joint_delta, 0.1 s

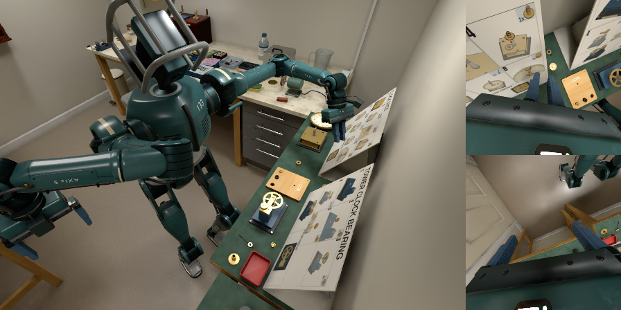R joints 111 -15 68 125 57 99 63, 212 -438 1152, 0 0 -100, 0 100 0, 110. L joints 107 89 -98 104 -84 70 -7, 458 446 1053, 44 -18 -88, -37 -93 0, 16. Torso joints 411. Base. Camera 694 -318 1671, -53 47 -71, 69 72 -3

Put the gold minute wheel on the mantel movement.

R499500501501501500500500 L543409424521382474803500 B500500500
